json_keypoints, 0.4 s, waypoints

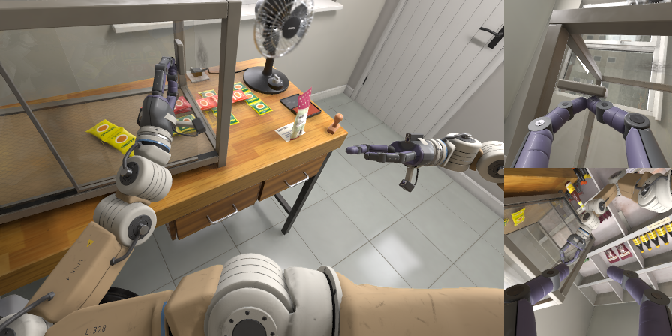R 350 105 322, -31 95 1, -76 -26 60, 45, tips 0 -31 146, 0 31 147. L 408 516 385, 93 12 36, 37 -5 -93, 0, tips 0 6 145, 0 -8 146. Camera -53 314 674, 65 0 -76, 17 -98 14
{"right": {"points": [388.0, -8.9, 321.2, 375.2, 113.5, 302.7, 325.7, 96.7, 342.1], "thumb": [0.0, -31.2, 145.9], "index": [0.0, 30.8, 146.8]}, "left": {"points": [296.5, 501.7, 342.0, 411.3, 515.6, 375.7, 404.0, 516.6, 394.3], "thumb": [0.0, 5.8, 145.3], "index": [0.0, -7.6, 146.5]}}

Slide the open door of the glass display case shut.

{"right": {"points": [388.0, -9.0, 321.3, 375.0, 113.3, 302.8, 325.7, 96.6, 342.0], "thumb": [0.0, -31.1, 145.6], "index": [0.0, 30.9, 146.8]}, "left": {"points": [323.0, 476.9, 347.9, 440.3, 476.1, 375.3, 433.9, 477.3, 394.7], "thumb": [0.0, 3.8, 144.4], "index": [0.0, -3.3, 144.4]}}
